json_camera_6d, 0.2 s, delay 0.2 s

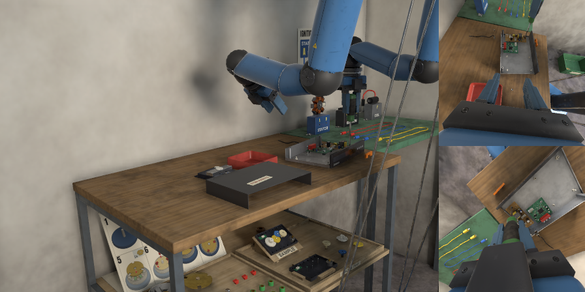R 480 -133 1553, 5 97 24, -96 11 -26, 30. L 186 -122 1387, 58 56 60, 63 16 -76, 50. Base. Camera 427, -4 -97 -24
{"right": {"position": [0.480, -0.133, 1.553], "rotation": [0.274, 0.218, -0.937, -0.960, 0.109, -0.256], "gripper": 0.030}, "left": {"position": [0.186, -0.122, 1.387], "rotation": [0.518, -0.815, 0.259, 0.631, 0.160, -0.759], "gripper": 0.050}, "base": [0.000, 0.000, 0.000]}

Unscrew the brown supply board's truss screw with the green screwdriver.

{"right": {"position": [0.480, -0.139, 1.552], "rotation": [0.157, 0.229, -0.961, -0.986, 0.082, -0.142], "gripper": 0.000}, "left": {"position": [0.186, -0.122, 1.388], "rotation": [0.518, -0.815, 0.260, 0.631, 0.159, -0.759], "gripper": 0.050}, "base": [0.000, 0.000, 0.000]}
